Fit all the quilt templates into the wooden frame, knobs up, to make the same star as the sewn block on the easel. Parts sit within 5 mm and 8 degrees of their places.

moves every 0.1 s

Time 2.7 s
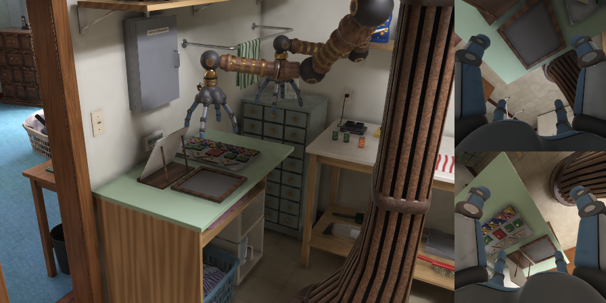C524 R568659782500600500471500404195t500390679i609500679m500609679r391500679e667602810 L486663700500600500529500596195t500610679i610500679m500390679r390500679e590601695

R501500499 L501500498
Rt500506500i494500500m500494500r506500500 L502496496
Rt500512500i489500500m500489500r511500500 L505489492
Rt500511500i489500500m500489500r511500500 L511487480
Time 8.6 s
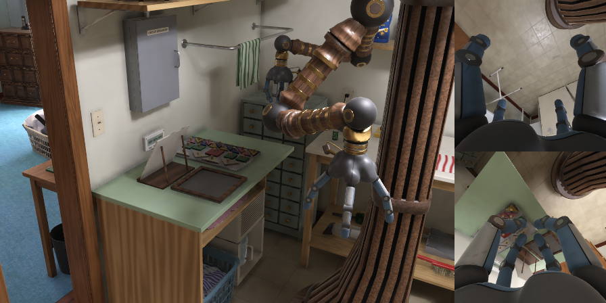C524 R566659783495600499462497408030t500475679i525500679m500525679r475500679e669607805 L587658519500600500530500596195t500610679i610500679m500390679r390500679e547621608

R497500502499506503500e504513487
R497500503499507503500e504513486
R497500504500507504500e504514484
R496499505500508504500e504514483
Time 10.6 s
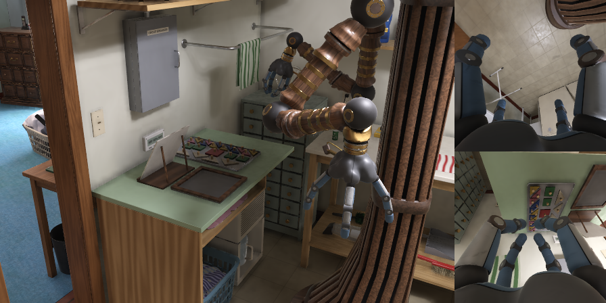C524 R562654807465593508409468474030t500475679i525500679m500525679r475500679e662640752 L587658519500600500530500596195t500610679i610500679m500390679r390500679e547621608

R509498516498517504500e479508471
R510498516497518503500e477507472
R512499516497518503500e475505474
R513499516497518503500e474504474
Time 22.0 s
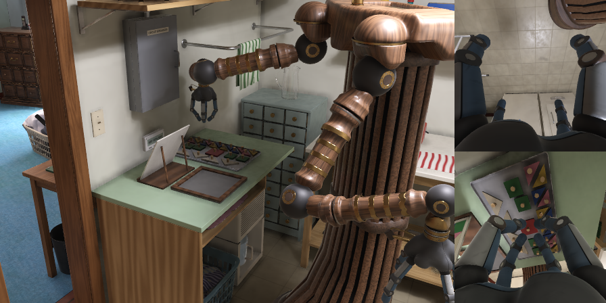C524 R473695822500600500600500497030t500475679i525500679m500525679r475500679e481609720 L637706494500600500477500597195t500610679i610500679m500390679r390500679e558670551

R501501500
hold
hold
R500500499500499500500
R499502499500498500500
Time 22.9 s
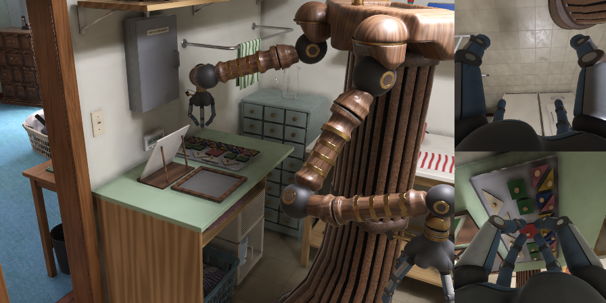C524 R470704821501600500600499508030t500475679i525500679m500525679r475500679e482613720 L637706493500600500477500597195t500610679i610500679m500390679r390500679e558670551

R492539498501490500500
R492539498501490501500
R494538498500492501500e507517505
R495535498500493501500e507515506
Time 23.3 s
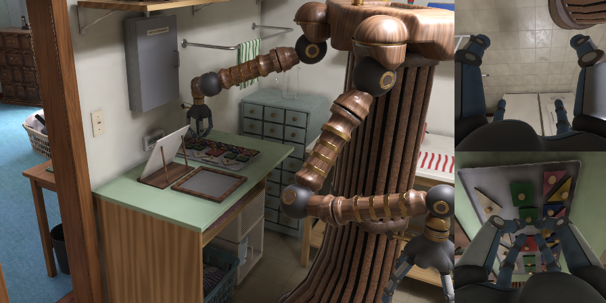C524 R466721821501600500598499522030t500475679i525500679m500525679r475500679e486623722 L637706494500600500477500597195t500610679i610500679m500390679r390500679e558670551

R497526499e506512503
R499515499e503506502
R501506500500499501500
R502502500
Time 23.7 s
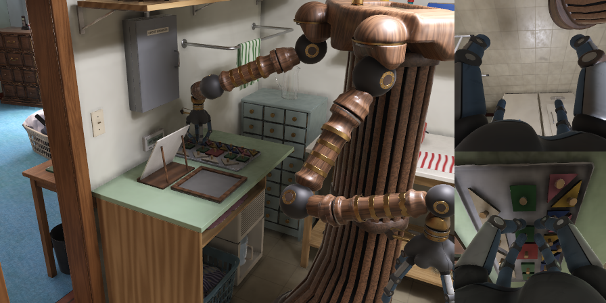C524 R465727821500600500597500524030t500475679i525500679m500525679r475500679e488626724 L637706494500600500477500597195t500610679i610500679m500390679r390500679e558670551

R502501500500500500500
hold
hold
R502497500500497500500
R503494500500491500500
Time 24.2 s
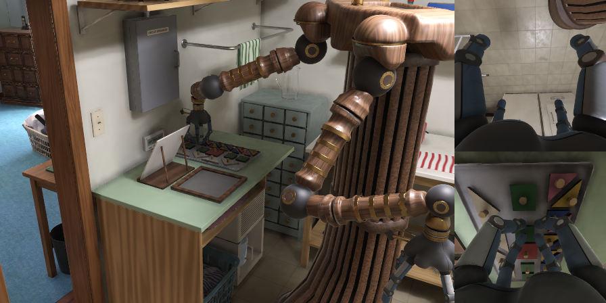C524 R466726821500600500597500526030t500475679i525500679m500525679r475500679e488626724 L637706494500600500477500597195t500610679i610500679m500390679r390500679e558670551

R505496499500479500500
R507499498500468500500
R509500498500460500500e503509493
R510500498500457500500e504510494
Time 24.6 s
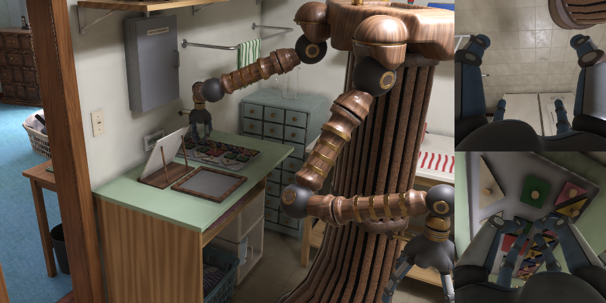C524 R468725820500600500576500565030t500475679i525500679m500525679r475500679e489629721 L637706494500600500477500597195t500610679i610500679m500390679r390500679e558670551

R510502499500458500500e506512495
R509503499500463500500e506512496
R506504499500475500500
R503504499500487500500
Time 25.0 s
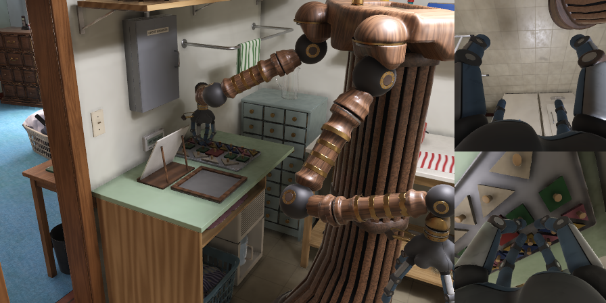C524 R472726819500600501532499595030t500475679i525500679m500525679r475500679e491634719 L637706494500600500477500597195t500610679i610500679m500390679r390500679e558670551

R502503500500495500500
hold
hold
hold
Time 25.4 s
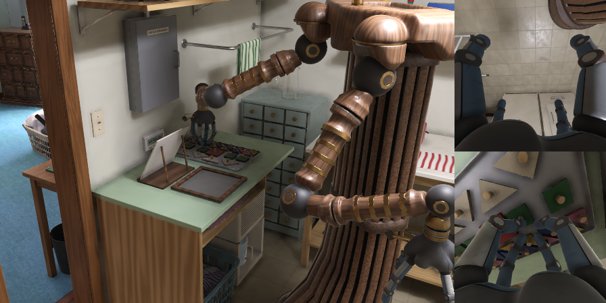C524 R472727819500600501528499596030t500475679i525500679m500525679r475500679e492635719 L637706494500600500477500597195t500610679i610500679m500390679r390500679e558670551

R501498498499497500500
R501496496499493500500
R500496493500485501500
R500499490500477501500
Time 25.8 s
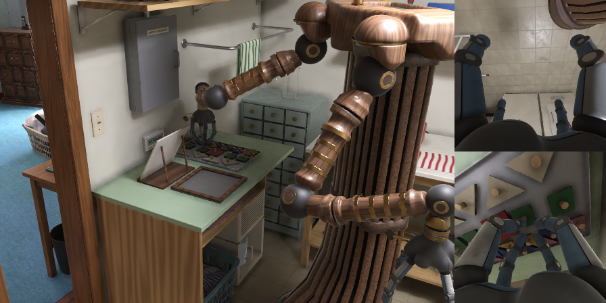C524 R472725817500600500511500599030t500475679i525500679m500525679r475500679e492636718 L637706494500600500477500597195t500610679i610500679m500390679r390500679e558670551

R500501488500474500500e503508488
R501503489500475500500e503508489
R501504492500482500500e504507493
R501504496500491500500e503504497
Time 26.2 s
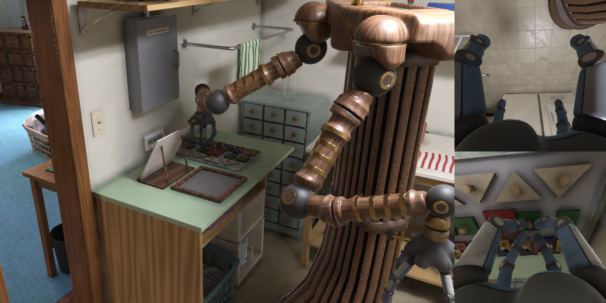C524 R471726813500600500479500598030t500475679i525500679m500525679r475500679e494640713 L637706493500600500477500597195t500610679i610500679m500390679r390500679e558670551

R500503499500496500500
hold
hold
hold
R501508499t500505500i495500500m500495500r505500500
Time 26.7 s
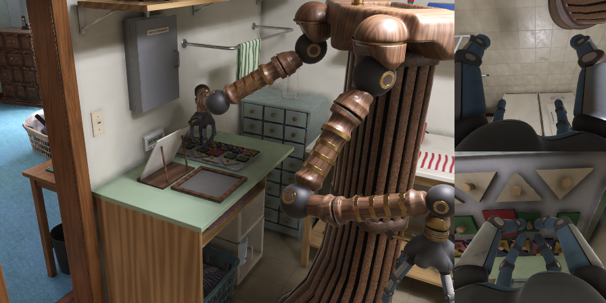C524 R471727813500600500477500597030t500475679i525500679m500525679r475500679e494640713 L637706494500600500477500597195t500610679i610500679m500390679r390500679e558669551

R501515499
R501515500t500505500i495500500m500495500r505500500
R501510500t500505500i495500500m500495500r505500500
R501505499t500505500i495500500m500495500r505500500
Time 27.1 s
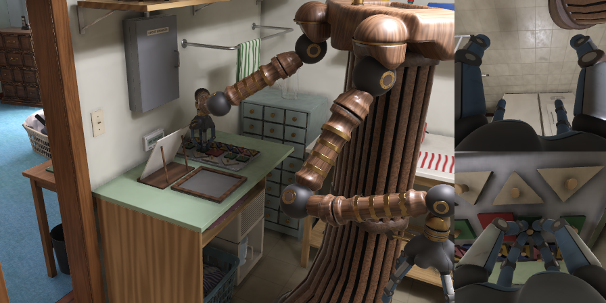C524 R471732813500600500477500597018t500481679i519500679m500519679r481500679e496642714 L637706494500600500477500597195t500610679i610500679m500390679r390500679e558669551

Rt500505500i494500500m500494500r506500500
Rt500505500i494500500m500494500r506500500
Rt500500499i499500500m500497500r503500500
Rt500504497i495500496m500495496r505500496
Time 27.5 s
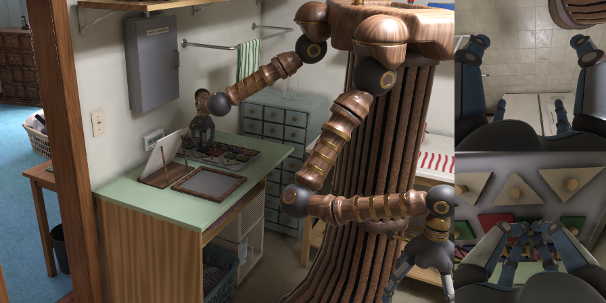C524 R471732812500600500477500597011t500484680i516500680m500515680r485500680e496642713 L637706493500600500477500597195t500610679i610500679m500390679r390500679e558669551

R501501500t500507496i490500494m500490494r509500494
R501493500t500510495i487500492m500488492r512500492
R501483500
R502476496t500508496
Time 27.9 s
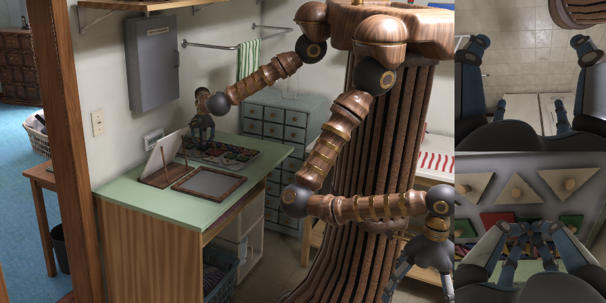C524 R471730812500600500477500597009t500486679i514500679m500514678r486500678e495641713 L637706494500600500477500597195t500610679i610500679m500390679r390500679e558669551

R504474490m500489494r511500494e492490486
R508483475e495495473
R511494461e502504460
R515500451e508508451
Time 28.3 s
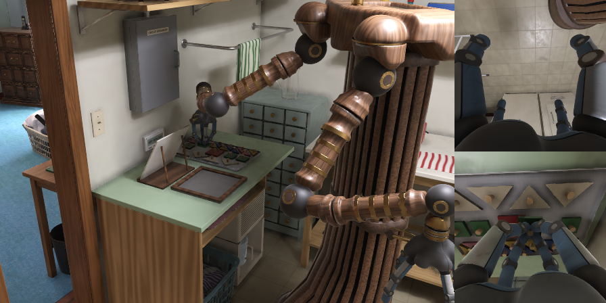C524 R473721805499600500477500597009t500486679i514500678m500514678r486500678e493640700 L637706494500600500477500597195t500610679i610500679m500390679r390500679e558670551

R517501447499499499500e511508447
R518502446e514506447
R516502445499499499500e516504447
R512501444e517501447
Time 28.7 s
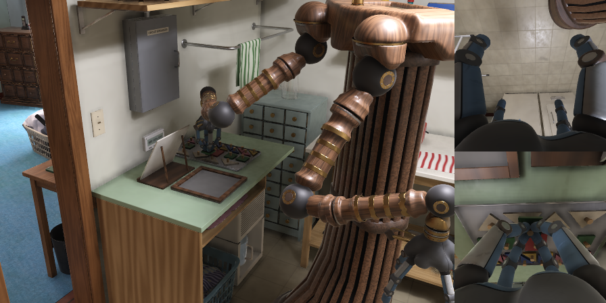C524 R481721779499600501476499597009t500486679i514500678m500514678r486500678e499643676 L637706493500600500477500597195t500610679i610500679m500390679r390500679e558670551

R509501444e519498448
R503501444499499500500e519494450
R497502445e519490453
R490503449499499499500
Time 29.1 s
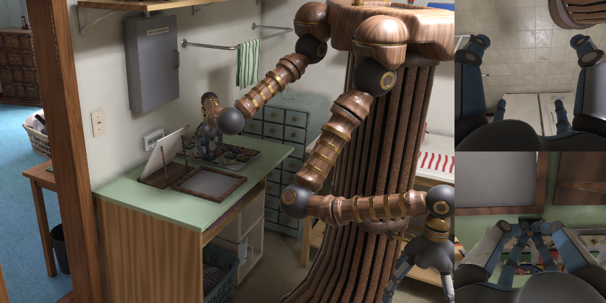C524 R482721754499600501475499597009t500486679i514500678m500514678r486500678e508641654 L637706493500600500477500597195t500610679i610500679m500390679r390500679e558670551

R485503457
R488505473
R493505487
R498504496
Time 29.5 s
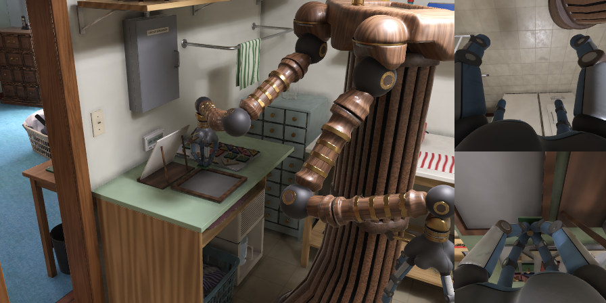C524 R477723741500600500474500597009t500486679i514500678m500514678r486500678e513638645 L637706493500600500477500597195t500610679i610500679m500390679r390500679e558670551

R500502499
hold
hold
hold
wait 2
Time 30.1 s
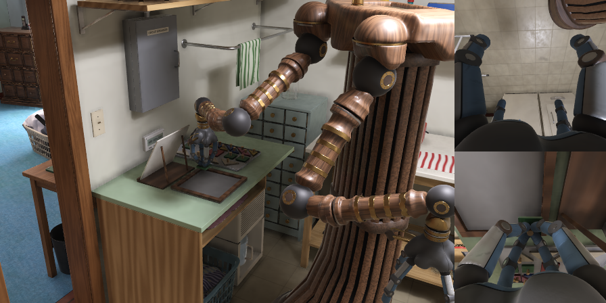C524 R476723740500600500474500597009t500486679i514500678m500514678r486500678e513638644 L637706493500600500477500597195t500610679i610500679m500390679r390500679e558670551

R501506501500499500500
R501511500500497500500
R501513500
R501512501
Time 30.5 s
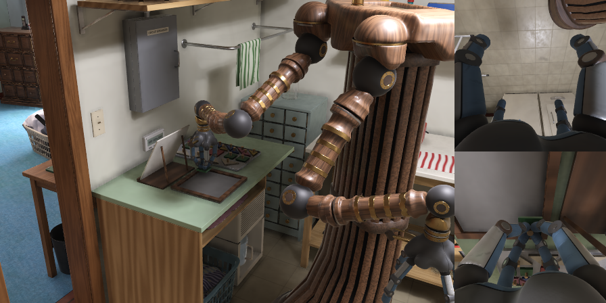C524 R476727740500600500472500596009t500486679i514500678m500514678r486500678e514640645 L637706493500600500477500597195t500610679i610500679m500390679r390500679e558670551

R501510501
R501508501
R500507501
R500506502
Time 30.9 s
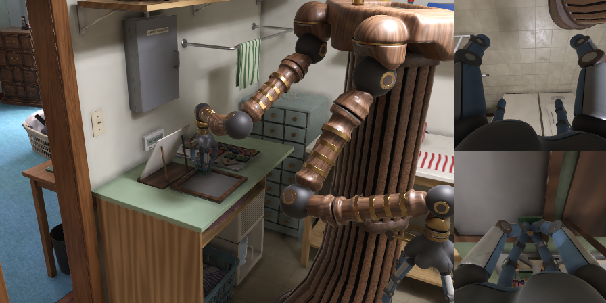C524 R476730740500600500472500596009t500486679i514500678m500514678r486500678e514642646 L637706493500600500477500597195t500610679i610500679m500390679r390500679e558670551

R501505502
R501504502
hold
Rt500508495i489499494
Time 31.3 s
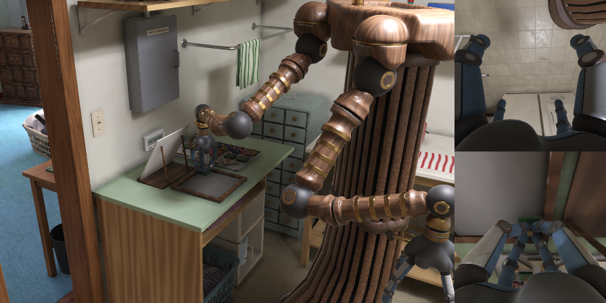C524 R476732741500600500472500596009t500486679i514500678m500514678r486500678e514642647 L637706493500600500477500597195t500610679i610500679m500390679r390500679e558670551

hold
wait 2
R501500501t500506497i492499496m500492496r508500496
R501499501t500502499i497500499m500497499r503500499
Rt500499500i501500500m500501500r499500500
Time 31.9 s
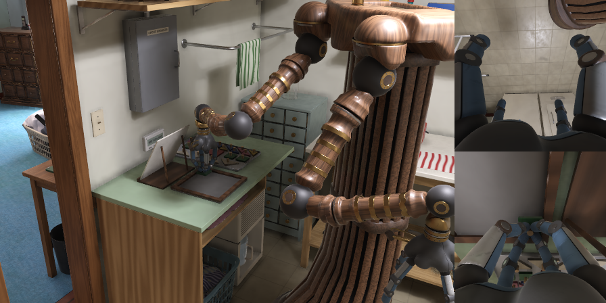C524 R476731741500600500472500596009t500486678i514500679m500514679r486500679e514642646 L637706493500600500477500597195t500610679i610500679m500390679r390500679e558670551

Rt500499500i501500500m500501500r499500500
R501500501t500498499i502500499m500502499r498500499
Rt500498499i502500499m500502499r498500499
R500500501t500494500i506500500m500506500r494500500
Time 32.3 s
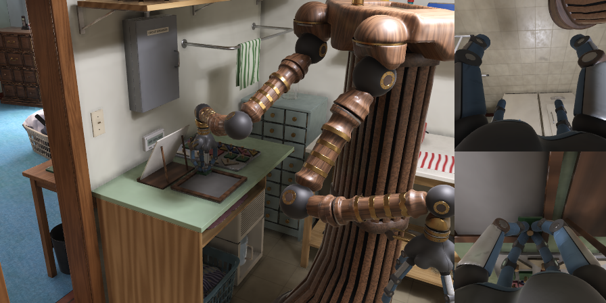C524 R476731741500600500472500596014t500483678i517500678m500517678r483500678e514642646 L637706493500600500477500597195t500610679i610500679m500390679r390500679e558670551

R500499500t500492500i509500500m500509500r492500500
R501494500t500494501i507500501m500507501r493500501
R502489501e496493497
R505486504
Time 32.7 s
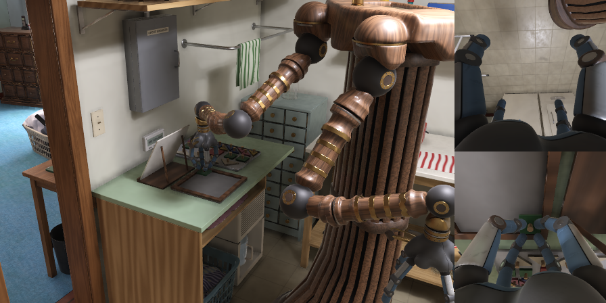C524 R476727741500600500472500596030t500475679i525500679m500525679r476500679e514641646 L637706493500600500477500597195t500610679i610500679m500390679r390500679e558670551

R509485508
R521490519
R533497530
R542501537
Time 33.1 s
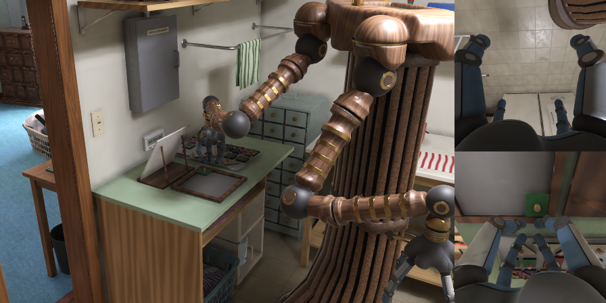C524 R485724749500600500472500596030t500475679i525500679m500525679r475500679e512643649 L637706493500600500477500597195t500610679i610500679m500390679r390500679e558670551

R546501540e495515527
R547501541
R547501541
R547501541500501500500
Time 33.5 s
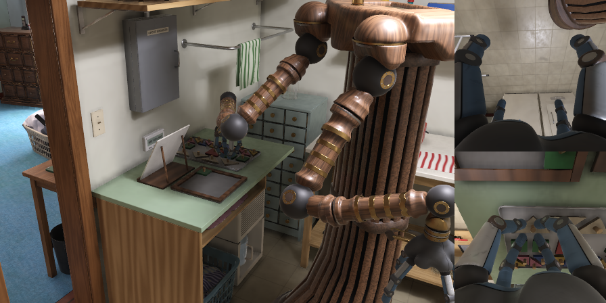C524 R505724766500600500472500596030t500475679i525500679m500525679r475500679e511650663 L637706493500600500477500597195t500610679i610500679m500390679r390500679e558670551

R546502540
R540504535
R533506528e501513529
R520507517
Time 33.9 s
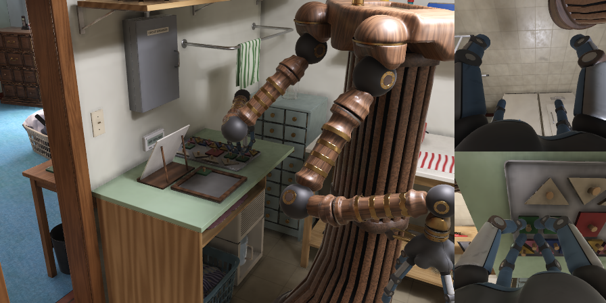C524 R524725782500600499473500596030t500475679i525500679m500525679r475500679e512658678 L637706494500600500477500597195t500610679i610500679m500390679r390500679e558670551

R509507507
R502505502
R501503501
hold
hold
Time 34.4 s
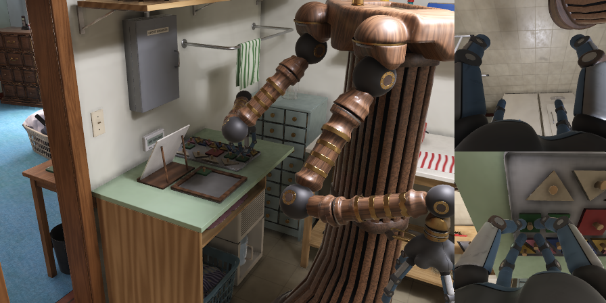C524 R525727783500600500473500596030t500475679i525500679m500525679r475500679e512659680 L637706493500600500477500597195t500610679i610500679m500390679r390500679e558670551

hold
R501508500t500506500i495500500m500495500r505500500
R501515501
R501514501t500506500i494500500m500494500r506500500
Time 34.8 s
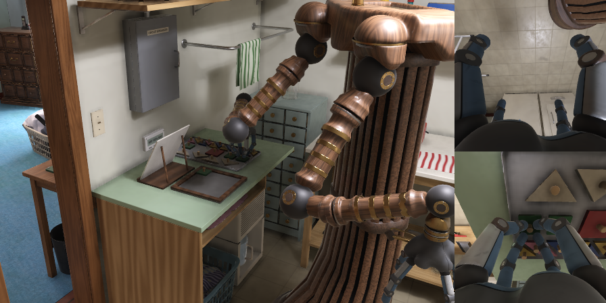C524 R525731783500600500473500596021t500481679i521500679m500521679r479500679e513660680 L637706493500600500477500597195t500610679i610500679m500390679r390500679e558670551

R501510500t500506500i494500500m500494500r506500500
R501505500t500506500i494500500m500494500r506500500
Rt500506499i494500499m500494499r506500499
Rt500501499i494500499m500498499r506500499
Rt500503498i497500498m500496498r504500498
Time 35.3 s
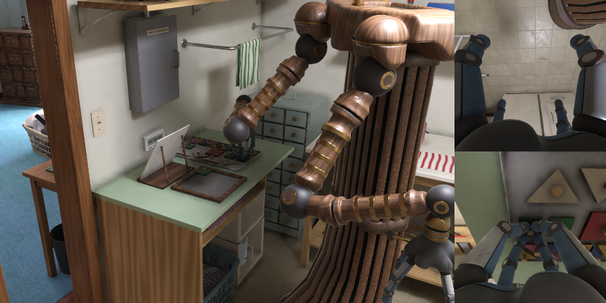C524 R525732783500600500473500596011t500486680i515500680m500517680r484500680e514661680 L637706493500600500477500597195t500610679i610500679m500390679r390500679e558670551

Rt500506497i493500496m500491496r508500496
R501500500t500509496i489500493m500487493r512500493
R501493500t500509495i487500493m500486492r513500492
R501484500i488500493
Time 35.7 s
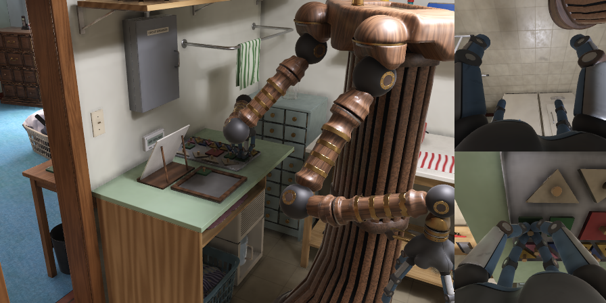C524 R525732783500600500473500596009t500487679i515500679m500515679r486500679e513660680 L637706493500600500477500597195t500610679i610500679m500390679r390500679e558670551

R500477496m500487493r512500493
R499476489
R496484475
R492495460e503485459
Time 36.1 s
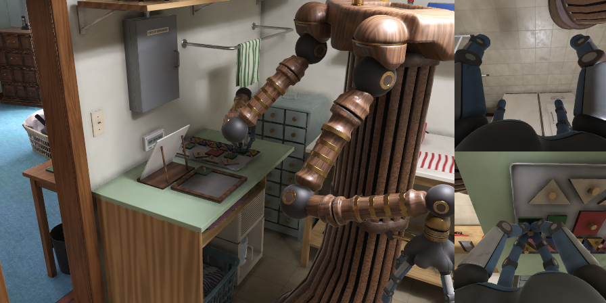C524 R524722777499600500473500596009t500487679i514500679m500515679r486500679e512657674 L637706494500600500477500597195t500610679i610500679m500390679r390500679e558670551

R490500450e507481448
R490501445e511478444
R490501444e514476444
R490501444e517474445
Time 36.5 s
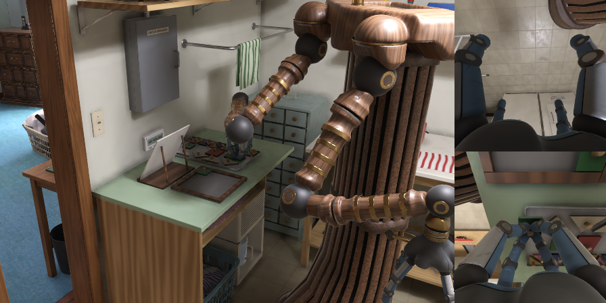C524 R519721757499600501473499596009t500487679i514500679m500515679r486500679e517648650 L637706493500600500477500597195t500610679i610500679m500390679r390500679e558669551

R489501444499499499500e520472447
R489501445e522471451
R490502449e523472456
R492503456e521475464
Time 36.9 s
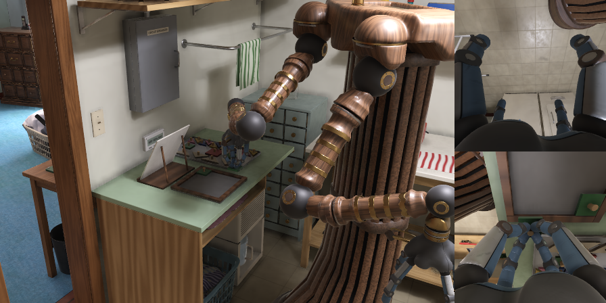C524 R514722730500600500472500596009t500487679i514500679m500515679r486500679e527636628 L637706493500600500477500597195t500610679i610500679m500390679r390500679e558670551

R495505471e514483477
R497505485
R499504495
hold
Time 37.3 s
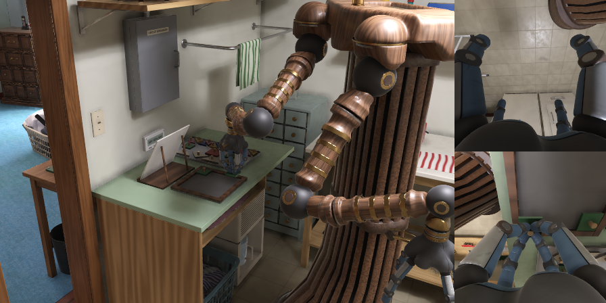C524 R512723720500600500472500596009t500487679i514500679m500515679r486500679e531631621 L637706493500600500477500597195t500610679i610500679m500390679r390500679e558670551

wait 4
R500501501
hold
hold
hold
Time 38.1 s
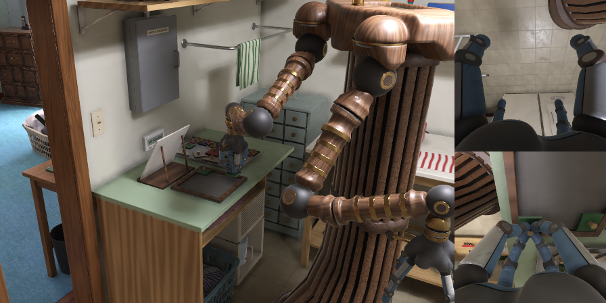C524 R512723721500600500472500596009t500487679i514500679m500515679r486500679e531631622 L637706493500600500477500597195t500610679i610500679m500390679r390500679e558670551

R501506501
R501511501
R500513501
R500513500500501501500
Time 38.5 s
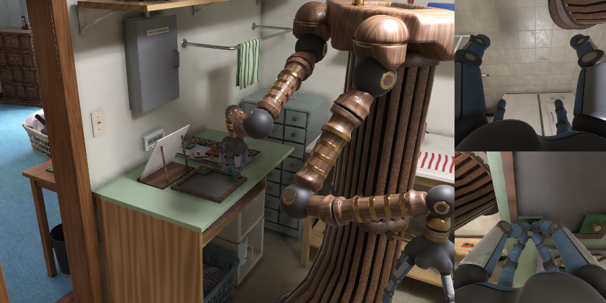C524 R511727721500600500472500596009t500487679i514500679m500515679r486500679e531632622 L637706493500600500477500597195t500610679i610500679m500390679r390500679e558670551

R501511500
R502509501
R501507501
R502506501
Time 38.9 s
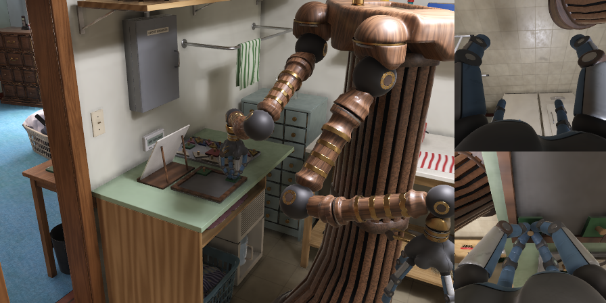C524 R512730721500600500473500596009t500487679i514500679m500515679r486500679e532634623 L637706493500600500477500597195t500610679i610500679m500390679r390500679e558670551

R503505501
R503504502
hold
R501502501m499488494r512499494
hold
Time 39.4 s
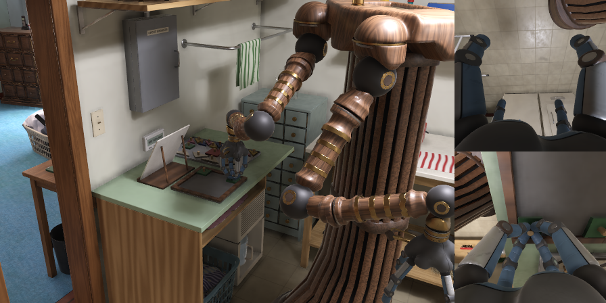C524 R512731721500600500473500596009t500486679i515500679m500515679r486500679e532634623 L637706493500600500477500597195t500610679i610500679m500390679r390500679e558670551

hold
R501501501t500504498i494500497m499494497r506500497
R501500501t500501500i499500500m500499500r500500499
Rt500499500i501500500m500501500r499500500
R501500501t500499500i502500500m500502500r499500500
R501500501t500498499i502500499m500502499r499500499
Rt500497499i503500499m500503499r498500499
R501500501t500490500i508500500m500509500r491500500
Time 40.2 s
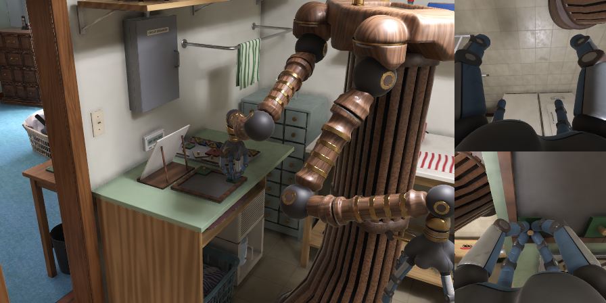C524 R512731721500600500473500596016t500483678i518500678m500518678r483500678e532634623 L637706493500600500477500597195t500610679i610500679m500390679r390500679e558670551

R501499501t500491500m500508500
R500495501t500494500m500505500
R500490501
R501486505
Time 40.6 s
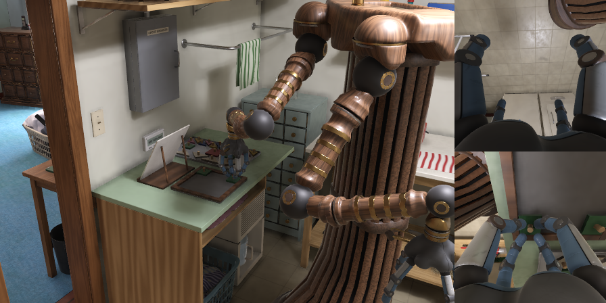C524 R512728721500600500473500596030t500475679i525500679m500525678r475500679e532633622 L637706493500600500477500597195t500610679i610500679m500390679r390500679e558670551

R501484512
R499490526
R498498541
R498501552
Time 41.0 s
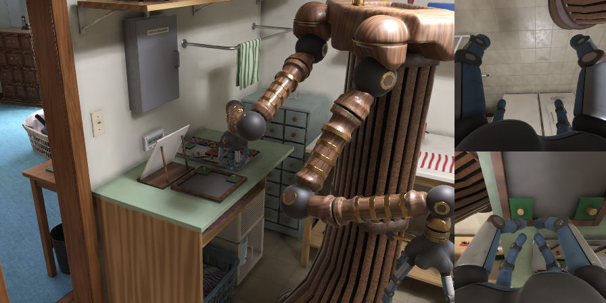C524 R512724731500600500473500596030t500475679i525500679m500525678r475500679e525637630 L637707493500600500477500597195t500610679i610500679m500390679r390500679e558670551

R498501556
R498501557500501500500
R498501557e476519552
R498501557e478516553
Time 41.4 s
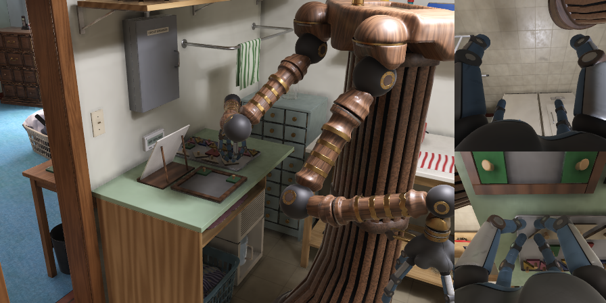C524 R510724759501600499474501596030t500475679i525500679m500525678r475500679e514647653 L637706493500600500477500597195t500610679i610500679m500390679r390500679e558670551

R498501557e482514553
R498501557e485512553
R498501555e487509551
R498504548501501501500
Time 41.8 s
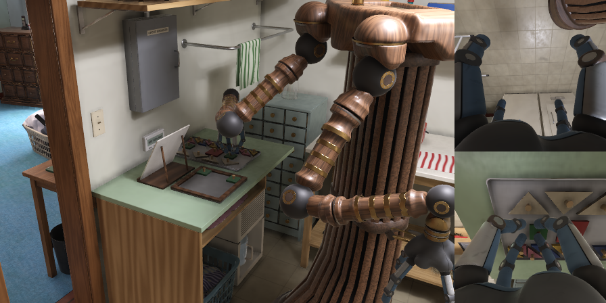C524 R510724780501600499474501596030t500475679i525500679m500525678r475500679e507653678 L637706493500600500477500597195t500610679i610500679m500390679r390500679e558670551

R498506539
R499507524
R500507510
R500504502
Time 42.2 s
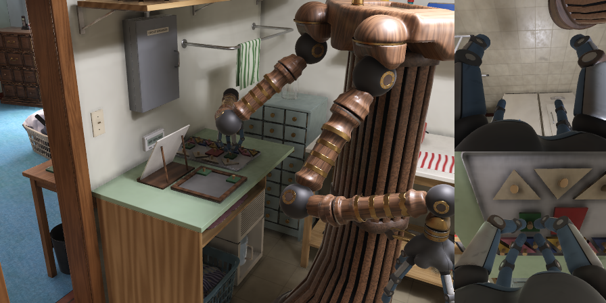C524 R509727792500600499474501597031t500475679i525500679m500525679r475500679e506655689 L637706494500600500477500597195t500610679i610500679m500390679r390500679e558670551

R500502500
hold
hold
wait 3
R501500499
